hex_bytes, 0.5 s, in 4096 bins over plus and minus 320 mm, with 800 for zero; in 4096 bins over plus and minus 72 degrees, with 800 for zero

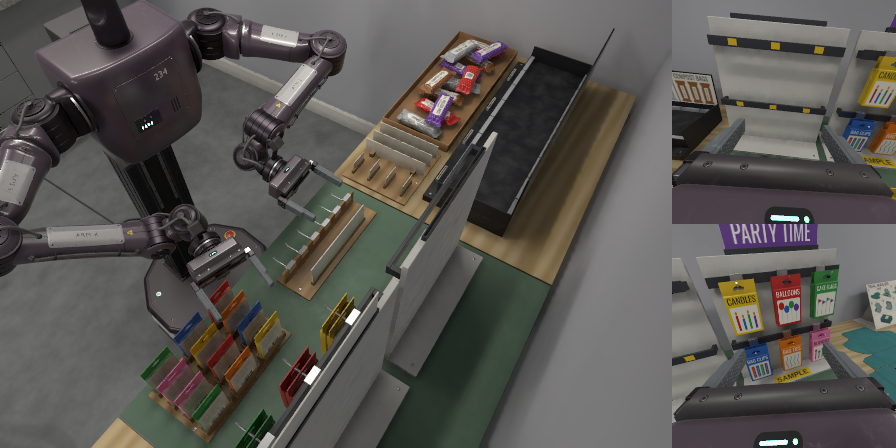R -188 859 441, 62 17 -76, -78 0 -63, 110. L -31 869 703, 85 17 -50, -51 0 -86, 110. Base. Camera 1153, 0 81 59, 100 0 0

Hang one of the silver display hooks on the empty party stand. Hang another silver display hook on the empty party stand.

8007F98008008008000007FF7FA8038008008000007C1B697D0
